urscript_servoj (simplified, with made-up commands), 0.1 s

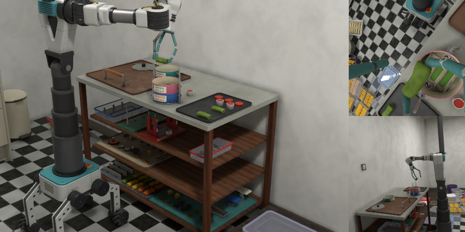R joints 92 76 -89 121 108 -109 47, 355 -391 246, -39 -1 -92, 92 2 -39, 79, tips 0 -46 200, 40 23 199, -40 23 199. Torso joints 428. Base. Camera -1514 -2126 995, 69 61 -39, 66 -75 0
servoj([1.6022, 1.3261, -1.5456, 2.1194, 1.8806, -1.8956, 0.8236])
rq_move(140)
set_thumb([0.000, -0.046, 0.200])
set_index([0.040, 0.023, 0.199])
set_middle([-0.040, 0.023, 0.199])
set_torso([0.428])
set_base([0.000, 0.000, 0.0000])

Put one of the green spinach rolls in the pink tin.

servoj([1.5904, 1.3232, -1.5498, 2.1272, 1.8796, -1.8749, 0.8320])
rq_move(146)
set_thumb([0.000, -0.047, 0.200])
set_index([0.037, 0.022, 0.199])
set_middle([-0.036, 0.022, 0.200])
set_base([0.000, 0.000, 0.0003])
